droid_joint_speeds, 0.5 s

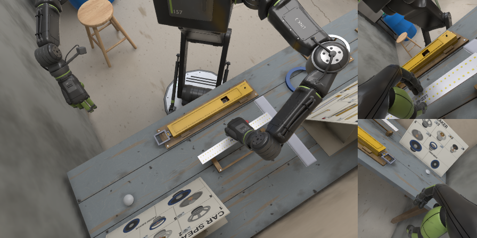R joints 69 78 -73 104 99 -53 -24, 460 -332 156, -1 0 -100, 71 70 0, 42, tips 15 18 124, 23 75 125, 6 75 125, -10 41 66, -21 39 60. L joints 86 47 -102 75 127 -88 -113, 441 260 100, -1 -1 -100, 71 70 -2, 20, tips 15 -25 124, 22 -59 123, 6 -61 127, -10 -42 56, -22 -42 51. Torso joints 458. Base. Camera 743 181 951, -34 -17 -93, -25 96 -8

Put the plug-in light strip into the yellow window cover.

[0.00, 0.00, 0.00, 0.00, 0.00, 0.00, 0.00, 0.56, 0.000, 0.000, 0.000, 0.000, 0.000, 0.000, 0.000, 0.000, 0.000, 0.000, 0.000, 0.000, 0.000, 0.000, 0.000, 0.05, 0.11, -0.02, 0.85, -0.05, 0.41, 0.58, 0.94, 0.000, 0.000, 0.000, 0.000, 0.000, 0.000, 0.000, 0.000, 0.000, 0.000, 0.000, 0.000, 0.000, 0.000, 0.000, 0.000, 0.000, 0.000, 0.000]
